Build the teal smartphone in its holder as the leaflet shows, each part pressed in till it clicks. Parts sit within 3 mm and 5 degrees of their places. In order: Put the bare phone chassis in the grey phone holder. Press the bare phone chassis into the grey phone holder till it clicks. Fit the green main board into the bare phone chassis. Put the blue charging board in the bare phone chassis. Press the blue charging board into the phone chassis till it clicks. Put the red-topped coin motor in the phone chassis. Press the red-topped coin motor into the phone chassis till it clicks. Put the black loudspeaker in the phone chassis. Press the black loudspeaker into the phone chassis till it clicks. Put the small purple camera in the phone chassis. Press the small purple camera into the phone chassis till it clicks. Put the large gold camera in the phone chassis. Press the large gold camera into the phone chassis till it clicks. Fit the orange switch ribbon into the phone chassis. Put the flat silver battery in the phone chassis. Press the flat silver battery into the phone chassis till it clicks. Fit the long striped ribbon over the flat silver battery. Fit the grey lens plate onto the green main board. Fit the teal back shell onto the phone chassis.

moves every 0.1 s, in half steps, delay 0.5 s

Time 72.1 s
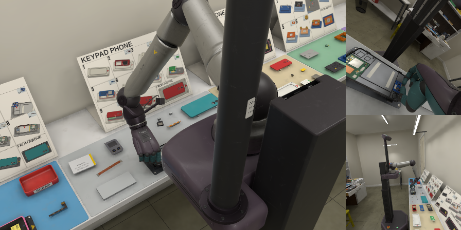C541 R477721444498600503552503414000t517535606i519554608m507545563r490543556l478542551e510597470

hold
R502506500
R502502500
R500496502
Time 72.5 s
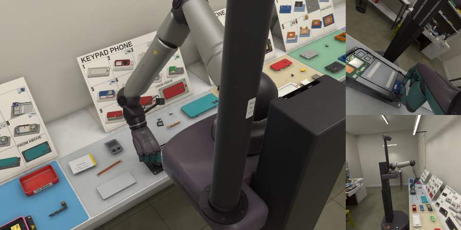C541 R477722444498600503552503414000t517535606i519554607m507545563r490543556l478542551e510597470

R500492502
R500492502
hold
hold
hold
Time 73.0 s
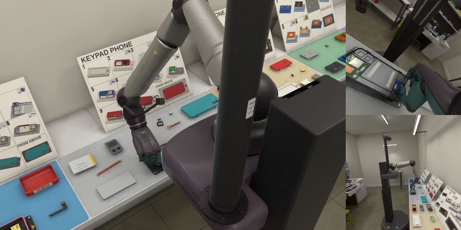C541 R477722444499600502552503414000t517535606i519554607m507545563r490543556l478542551e510597470

hold
hold
hold
hold
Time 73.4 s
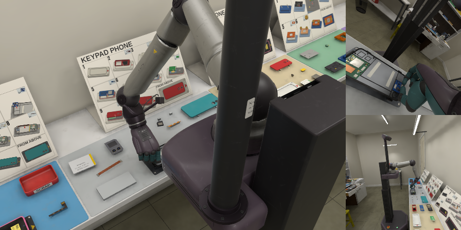C541 R477721445499600503552503414000t517535607i519554608m507545563r490543556l478542551e510596470

R505502497504498501500
R505506495505496503500
R505508495
R503510497
R502512498
R502516498
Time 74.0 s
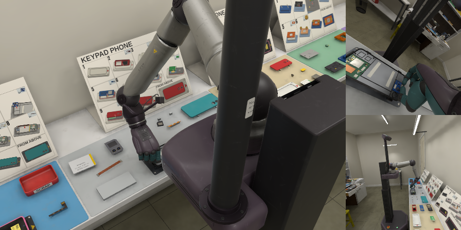C541 R477721445498600503552503414000t517535607i519554608m507545563r490543556l478542551e510596470

hold
hold
hold
R502508498
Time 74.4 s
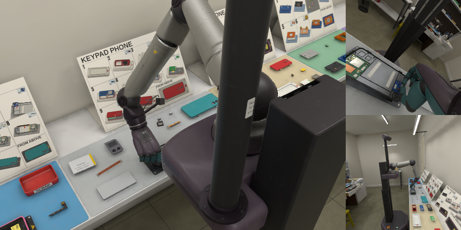C541 R478722444497600505553506415000t517534607i519554607m507545563r490543556l478542551e510596470

R502502500
R502500502
R499500504
R502502502
R505502503
R507502497
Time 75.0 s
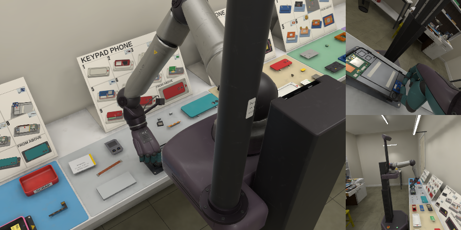C541 R477722444497600505553506415000t517534606i519554607m507545563r490543556l478542551e510596470

R506502493
R504502493
R499502494
R500502498
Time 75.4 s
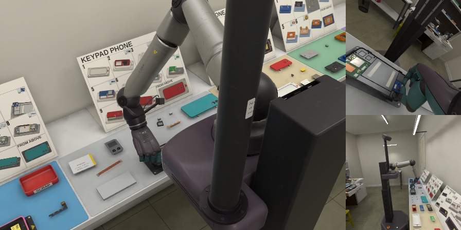C541 R477721444497600505553505415000t517535606i519554607m507545563r490543556l478542551e510596470

R502502500
R502504500
R502506500
R502510500
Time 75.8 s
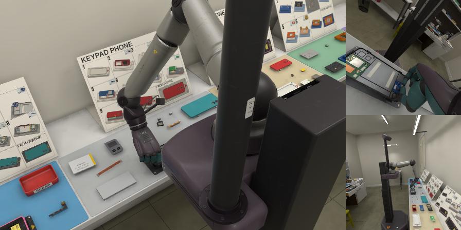C541 R478721444497600505553506415000t517534607i519554607m507545563r490543556l478542551e510595470

R502514500
hold
hold
hold
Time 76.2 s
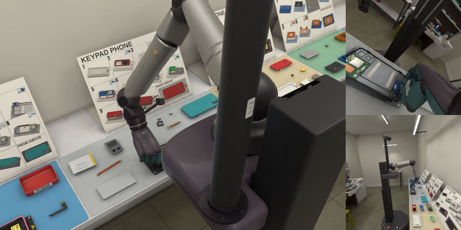C541 R478721444497600505553506415000t517534607i519554607m507545563r490543556l478542551e510596470

R502508500
R502502500
R502496502
R502492502
hold
R502494500
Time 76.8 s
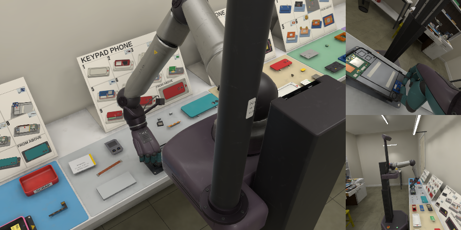C541 R478722444497600505553505415000t517534606i519554607m507545563r490543556l478542551e510596470

hold
hold
hold
hold
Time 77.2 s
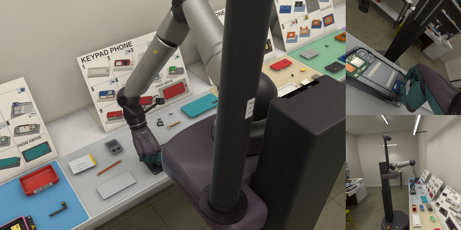C541 R477721445497600505553506415000t517535607i519554608m507545563r490543556l478542551e510596470

hold
hold
R500502498505498503500
R501506496509498506500
R501508494e485490493
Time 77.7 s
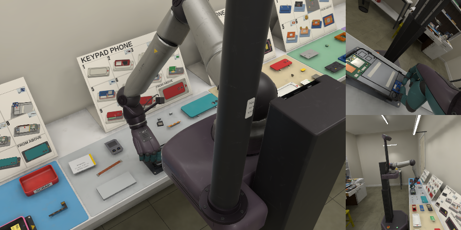C541 R477721445497600505553506415000t517535607i519554607m507545563r490543556l478542551e510595470

R501510496505498503500e489496495
R501512496e490506498
R500516498e494514501
Re496514501
R500516498
hold
